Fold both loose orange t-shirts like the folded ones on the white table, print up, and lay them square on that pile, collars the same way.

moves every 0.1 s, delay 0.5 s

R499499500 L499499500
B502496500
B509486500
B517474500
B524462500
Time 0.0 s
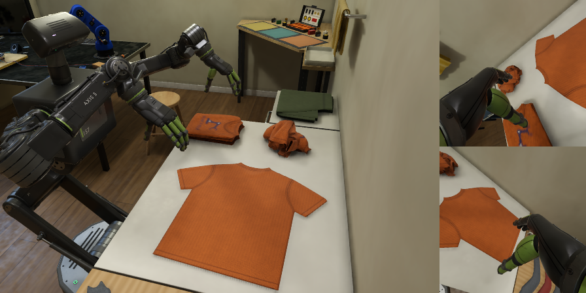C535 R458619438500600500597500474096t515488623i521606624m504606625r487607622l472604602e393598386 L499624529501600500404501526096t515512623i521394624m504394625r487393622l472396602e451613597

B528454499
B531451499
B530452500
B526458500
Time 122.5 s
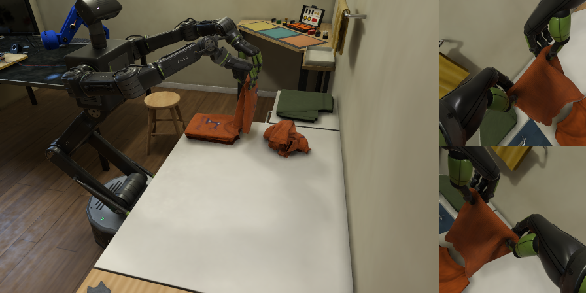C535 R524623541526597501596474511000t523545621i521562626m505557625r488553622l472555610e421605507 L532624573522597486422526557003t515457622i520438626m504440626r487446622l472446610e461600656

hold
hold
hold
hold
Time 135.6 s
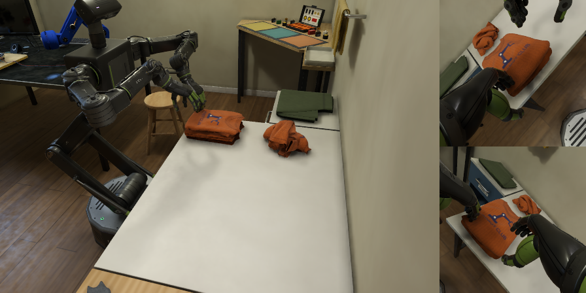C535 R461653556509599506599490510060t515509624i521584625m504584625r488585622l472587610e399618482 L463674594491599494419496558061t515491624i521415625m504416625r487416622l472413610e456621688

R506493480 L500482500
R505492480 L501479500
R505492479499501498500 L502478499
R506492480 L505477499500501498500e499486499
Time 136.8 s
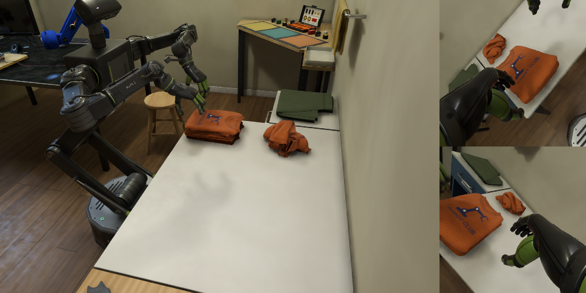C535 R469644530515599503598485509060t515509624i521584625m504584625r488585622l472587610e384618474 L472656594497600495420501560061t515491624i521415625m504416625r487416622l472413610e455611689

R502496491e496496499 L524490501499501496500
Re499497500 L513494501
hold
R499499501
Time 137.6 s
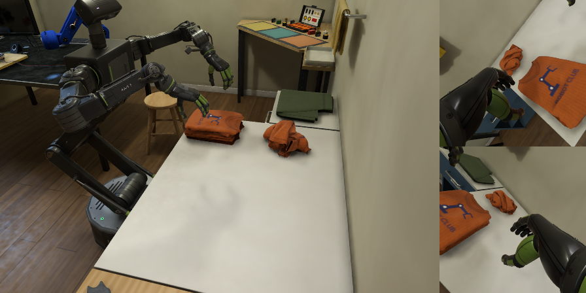C535 R472641520517599502598483509060t515509624i521584625m504584625r488585622l472587610e380617473 L497645593507600494424509564061t515491624i521415625m504416625r487416622l472413610e456609686

B510480501
B514471501
B518464501
B521458501
B524452501
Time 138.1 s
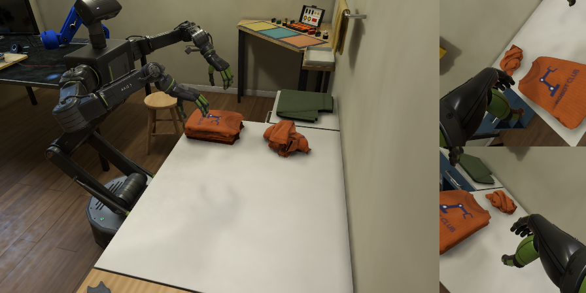C535 R472641519517599502598483509060t515509624i521584625m504584625r488585622l472587610e380617472 L497645593507600494424509564061t515491624i521415625m504416625r487416622l472413610e456609685

B527446501
B529442502
B530440502
B531438502
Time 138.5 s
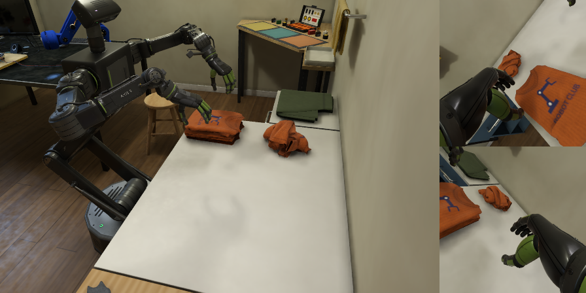C535 R475641505517599502598483509060t515509624i521584625m504584625r488585622l472587610e383617460 L500645578507600494423509564061t515491624i521415625m504416625r487416622l472413610e459609673

B531437501
B531437501
B531438502
B530441502
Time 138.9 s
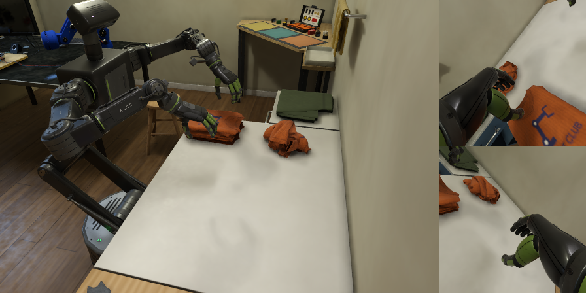C535 R481641480517599502598483509060t515509624i521584625m504584625r488585622l472587610e389617435 L505645554507600494423509563061t515491624i521415625m504416625r487416622l472413610e463609649

B527445502
B525450501
B522456501
B519463501
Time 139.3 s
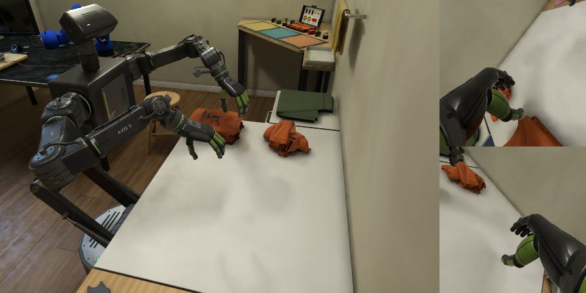C535 R487641450517599502598483510060t515509624i521584625m504584625r488585622l472587610e395617406 L511645524507600494423509563061t515491624i521415625m504416625r487416622l472413610e468609620

B515470501
B511477501
B507485500
hold
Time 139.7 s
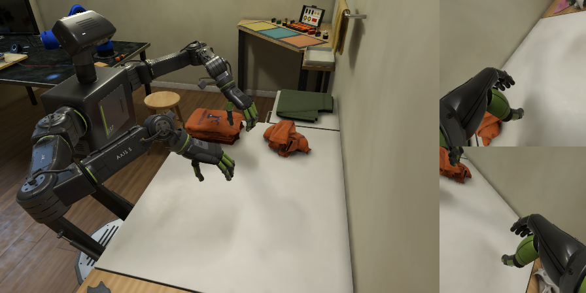C535 R493641425517599502598483510060t515509624i521584625m504584625r488585622l472587610e401617380 L516645499507600495423509563061t515491624i521415625m504416625r487416622l472413610e473609594

hold
hold
hold
hold
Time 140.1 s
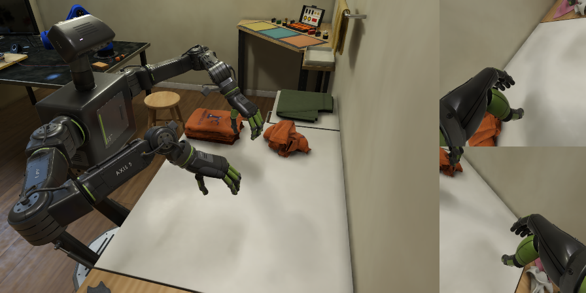C535 R496641412517599502598483510060t515509624i521584625m504584625r488585622l472587610e405617364 L519645486507600495422509562061t515491624i521415625m504416625r487416622l472413610e476609579

hold
hold
hold
hold
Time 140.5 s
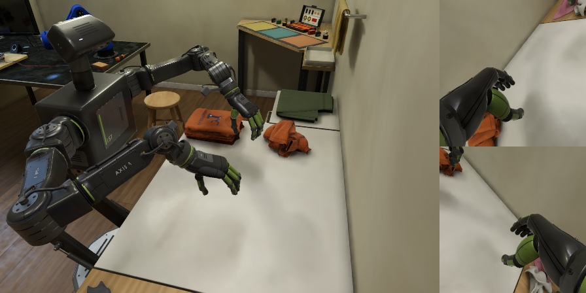C535 R496641413517599502598483511060t515509624i521584625m504584625r488585622l472587610e405617363 L519645487507600494422509562061t515491624i521415625m504416625r487416622l472413610e477609578

L501501506500498499500i500501500
L504503511499495499500t500498500r500501500l500501500
L506506517499492498500t500499500m500501500
L509508523499489497500t500498500m499500500l500502500
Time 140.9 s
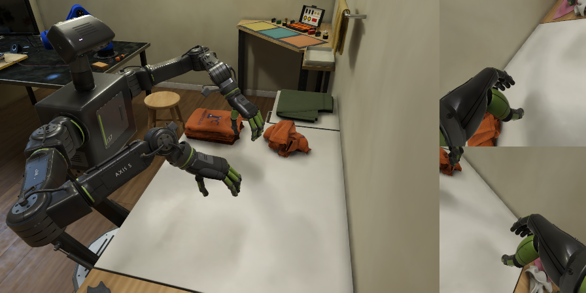C535 R496641412517599502598483510060t515509624i521584625m504584625r488585622l472587610e405617363 L519645486507600495422509563061t515491624i521415625m504416625r487416622l472413610e477609578

L511511528499487496500t500494500i500503500m500502500r500501500
L512512532499486496500t500498500m500503500r500502500l500502500
L512512533498485496500t500494500i500503500m500502500
L513513533498484496500t500500501m500502500r500502500l500501500
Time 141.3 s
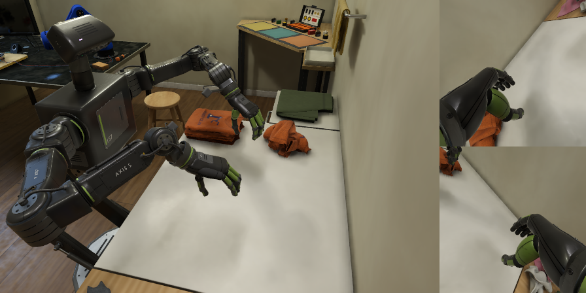C535 R496641412517599502598483510060t515509624i521584625m504584625r488585622l472587610e405617363 L521646489508599494420510559059t515490624i521416625m504416625r487416622l472414610e476609580

L513513532499484496500e491506514
L513512531499485496500t500501500m500501500r500502500l500501500e492504511
L511510529499487496500i500501500m500501500r500501500
L509509525499488496500r500501500l500501500
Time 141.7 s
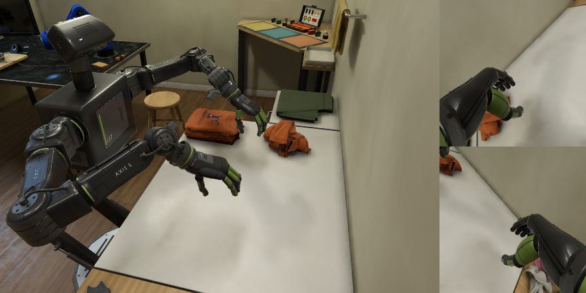C535 R496641412517599502598483510060t515509624i521584625m504584625r488585622l472587610e405617363 L527652503516599494409517539053t515486624i521419625m504418625r488418622l472416610e472614588

L507507519499491497500m500501500
L505505513500494498500m500501500
L503502507500497499500
hold
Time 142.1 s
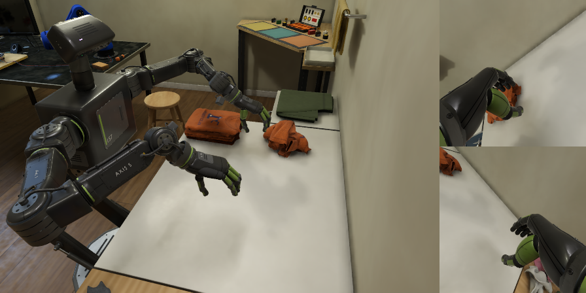C535 R496641412517599502598483510060t515509624i521584625m504584625r488585622l472587610e405617363 L533657516522597496404523518051t515486624i521420625m504419625r488420622l472417610e468617594

hold
hold
hold
hold
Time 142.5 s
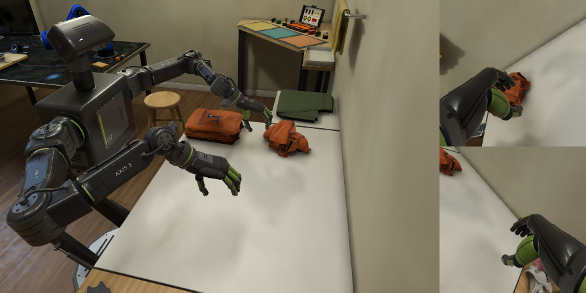C535 R496641412517599502598483510060t515509624i521584625m504584625r488585622l472587610e405617363 L536660522526597498404526508051t515486624i521420625m504420625r488420622l472418610e467619596

L498498499
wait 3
L499501501501499498500t500497500i500502500m500501500r500501500l500501500
L499504501502498495500t500491500i500504500m500502500r500503500l500503500
L499507501503498492500t500496500i500502500m500501500
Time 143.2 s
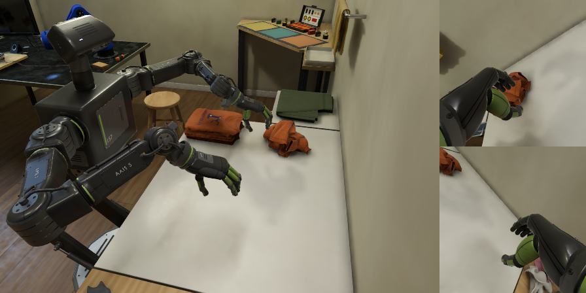C535 R496641412517599502598483510060t515509624i521584625m504584625r488585622l472587610e405617363 L536660522526597498404526508050t515486624i521420625m504420625r488420622l472418610e467619596

L499508501504498490500t500489498i500507499m500504499r500503500l500503500
L500510501504498488500t500498500i500502500m500501500r500502500
L500511502505498487500t500492499i500505500m500503500r500503500l500503500
L501511502505497487500t500501500i500501500m500500501r500503500
L502511502505497487500t500493499i500505499m500503500r500504500l500504500
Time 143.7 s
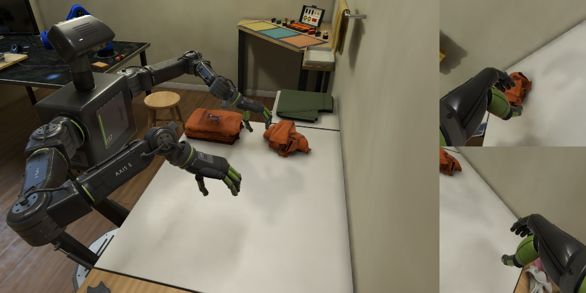C535 R496641412517599502598483510060t515509624i521584625m504584625r488585622l472587610e405617363 L536661522530595500405530507044t515481624i521423625m504422625r488422622l472420610e467620595

L502511503505497487500t500502501i500501500m500501500
L503510503504498487500t500495499i500504499m500502499r500503500l500503500e504511493
L504510503504498489500t500505501i500500501m500504500e505508492
L505509503503498492500t500497500i500501500m500502500
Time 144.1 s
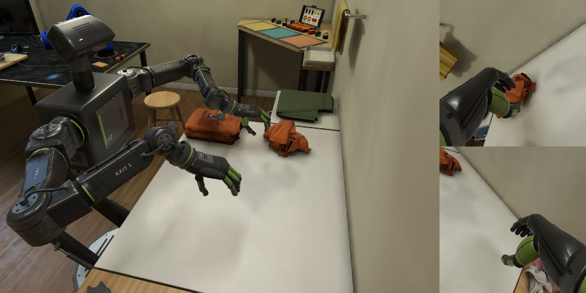C535 R496641412517599502598483510060t515509624i521584625m504584625r488585622l472587610e405617363 L536665523544589506410544507036t515476624i521427625m504424625r488424622l472422610e467623595

L507508503502499495500t501490498i500504500m500503500
L510507504t500503500i500499500
L513507504500500500500t499507501m500501500
L515507503
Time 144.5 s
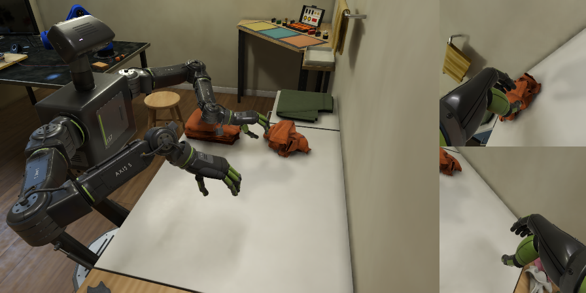C535 R496641412517599502598483510060t515509624i521584625m504584625r488585622l472587610e405617363 L538669524560579514420560507030t515473624i521430625m504426625r488428622l472426610e469629592

L516505502
L515504502
L511503502
L508502502
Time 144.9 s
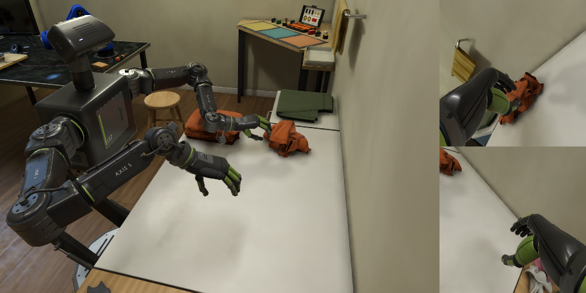C535 R496641412517599502598483510060t515509624i521584625m504584625r488585622l472587610e405617363 L542673526566573517425566507022t516468623i521433625m504429625r488429622l472427610e470631590

hold
hold
hold
hold
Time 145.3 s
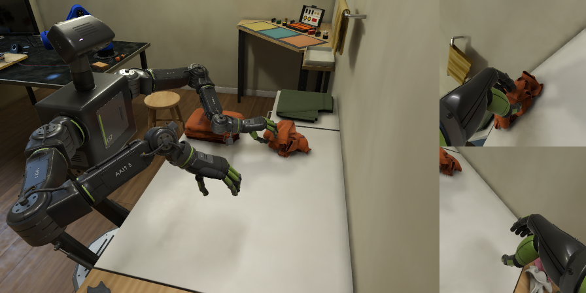C535 R496641412517599502598483510060t515509624i521584625m504584625r488585622l472587610e405617363 L550676527566573517425566507032t515477624i521430625m504429625r488429622l472427610e471633588

hold
hold
hold
L500499501t500495500i500504500m500504500r500505500l500505500
L501498501
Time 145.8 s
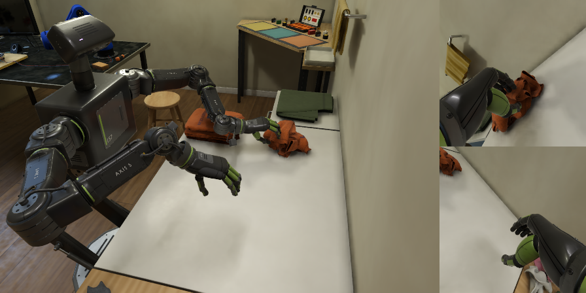C535 R496641412517599502598483510060t515509624i521584625m504584625r488585622l472587610e405617363 L551677527566573517425566507032t515477624i521430625m504429625r488429622l472427610e472633588

Lt500495500i500504500m500504500r500505500l500505500
L500498500t500496500i500504500m500504500r500505500l500506500
L500498500t500496500i500504500m500504500r500505500l500506500
L501498500t500496500i500504500m500504500r500505500l501506500
Lt500496500i500504500m500505500r500505500l501507500
L500498501t500496500i500504500r500505500l500506500
L500498501t500496500i500504500m500505500r500505500l500506499
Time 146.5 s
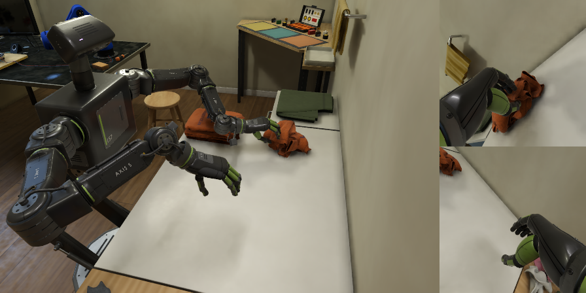C535 R496641412517599502598483510060t515509624i521584625m504584625r488585622l472587610e405617363 L552677527566573517425566507023t515472624i521434625m504434625r488435622l472433610e472633588

L500498501t500495500i500505500m500505500r500505500l500506499
L501498500t500495500i500505500m500505500r500505500l500506500
Lt500495500i500505500m500505500r500505500
L500498500t500495500i500505500m500505500r500506500l500504500
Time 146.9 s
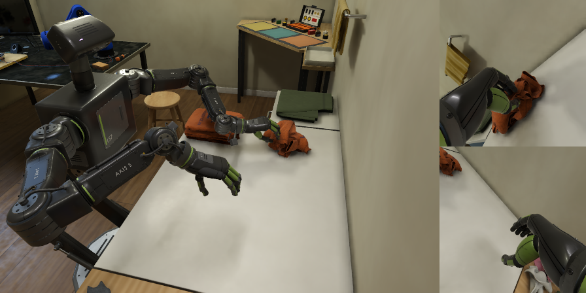C535 R496641412517599502598483510060t515509624i521584625m504584625r488585622l472587610e405617363 L552676527566573517425566507013t515467624i521439625m504439625r488441622l473441610e472633588

Lt500494500i500506500m500505500r500505500
L500499501t500492500i500507499m500506500
Lt500496499i500507498m500504499
Lt501485495i499510497m500505497
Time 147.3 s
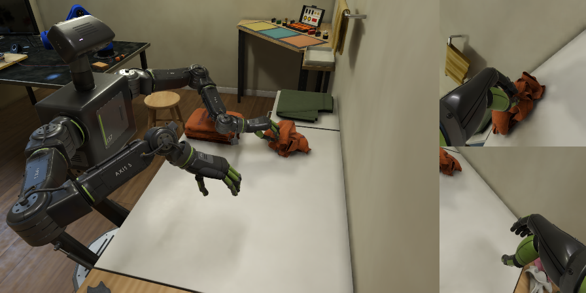C535 R496641412517599502598483510060t515509624i521584625m504584625r488585622l472587610e405617363 L553676527566573517425566507003t515462625i521444626m504445625r488447622l472448609e472633588

L499499500t502474491i498515494m501509496
Lt503467488i498518493m501510496
Lm501510496
L499497500
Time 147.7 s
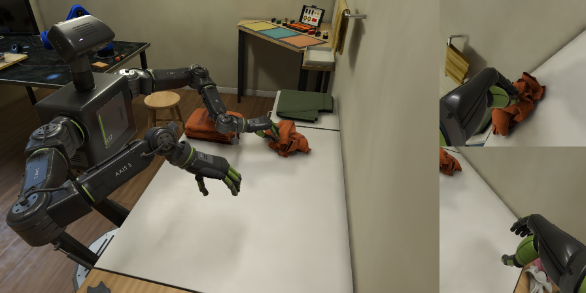C535 R496641412517599502598483510060t515509624i521584625m504584625r488585622l472587610e405617363 L553676527566573517425566507000t515462627i521446627m504448627r488453622l472451609e472632587

L498493499e501494500
L497488498
L496481496
L496476495499500500500
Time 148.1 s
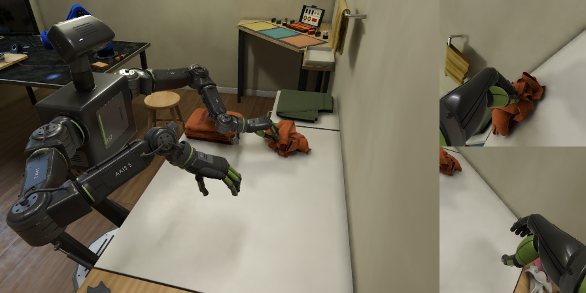C535 R496641412517599502598483510060t515509624i521584625m504584625r488585622l472587610e405617363 L553676527566573517425566507000t513461626i517446626m504450627r488453622l472451609e472633587

L495471494498502500500
L494469493496504501500
L494467493495505501500e495484509
L494467493494506501500
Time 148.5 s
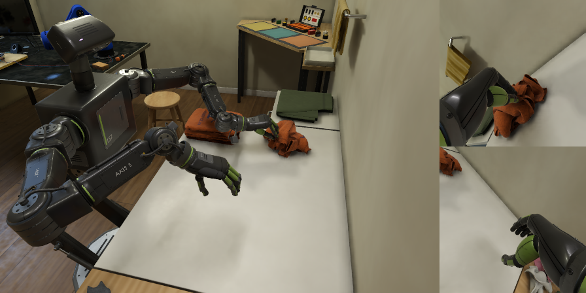C535 R496641412517599502598483510060t515509624i521584625m504584625r488585622l472587610e405617363 L552672526566573517425566507000t513461626i517446626m504450627r488453622l472451609e472630588

L495467493493506501500
L495469492493506501500
L495472493495505501500
L495476494496505501500
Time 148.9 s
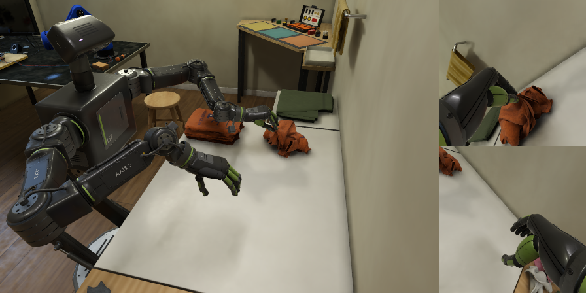C535 R496641412517599502598483510060t515509624i521584625m504584625r488585622l472587610e405617363 L551661523566574511425565508000t513461626i517446626m504450627r488453622l472451609e471627590

L497481495496504501500
L498488497
L499493499499501500500
hold
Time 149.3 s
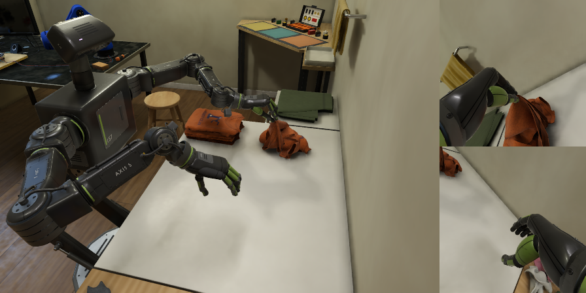C535 R496641412517599502598483510060t515509624i521584625m504584625r488585622l472587610e405617363 L548646519565576498424565508000t513461626i517446626m504450627r488453622l472451609e468621594

hold
hold
hold
hold
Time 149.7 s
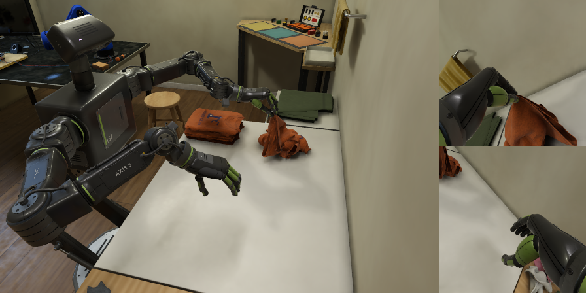C535 R496641412517599502598483510060t515509624i521584625m504584625r488585622l472587610e405617363 L548641518564577493424564509000t513461626i517446626m504450627r488453622l472451609e468619594

hold
hold
hold
hold
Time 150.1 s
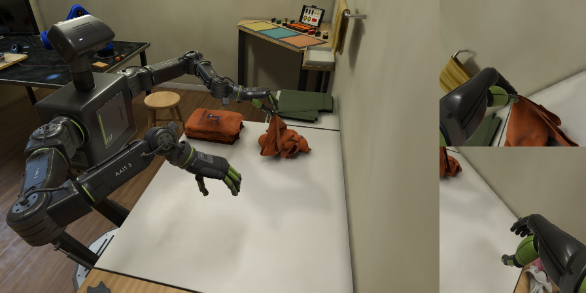C535 R496641412517599502598483510060t515509624i521584625m504584625r488585622l472587610e405617363 L548641518564577492424564509000t513461626i517446626m504450627r488453622l472451609e467619595

hold
L499493500e500495500
L500486499500501499500e500491499
L501477498499502499500
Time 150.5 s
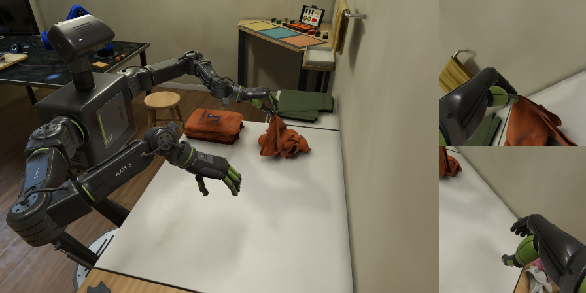C535 R496641412517599502598483510060t515509624i521584625m504584625r488585622l472587610e405617363 L548641518564577493424564509000t513461626i517446626m504450627r488453622l472451609e467619595

L501471497499503498500
L500464496500503498500
L500461495500503498500
L500460493499504498500
L499461492499504497500e501484495
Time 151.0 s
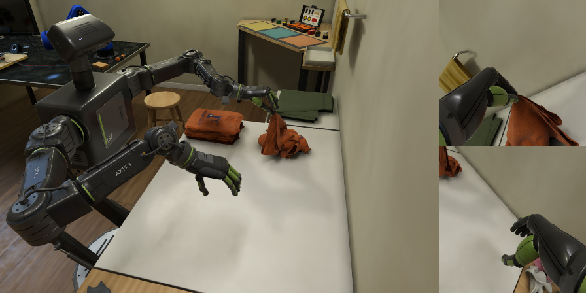C535 R496641412517599502598483510060t515509624i521584625m504584625r488585622l472587610e405617363 L548638517564576492424565509000t513461626i517446626m504450627r488453622l472451609e467617595

L498461491500504497500
L497461490500503497500
L497462490499503498500
L497463489499504498500
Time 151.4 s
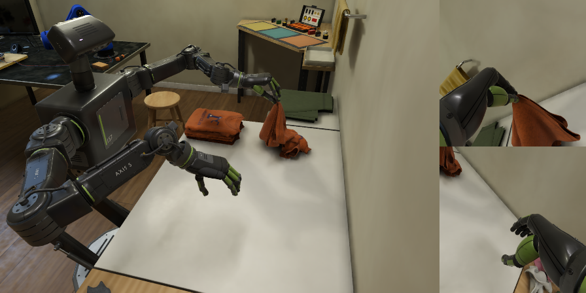C535 R496641412517599502598483510060t515509624i521584625m504584625r488585622l472587610e405617363 L549623515566574488427567513000t513461626i517446626m504450627r488453622l472451609e467611594

L496464488499505497500e501484492
L494464488499505496500
L493463486499505496500
L492463483499505496500
